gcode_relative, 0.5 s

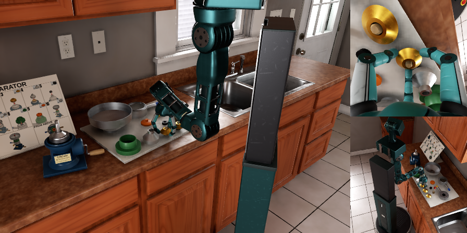R 320 -200 37, 0 0 -100, 9 100 0, 53, tips 0 -34 152, 30 17 152, -31 18 152. Base. Camera -73 959 752, 26 -85 -46, -96 -29 1

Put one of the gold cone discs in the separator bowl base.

G91 G1 X19.0 Y12.3 Z57.3 A-0.1 B0.1 C3.6 S38.3
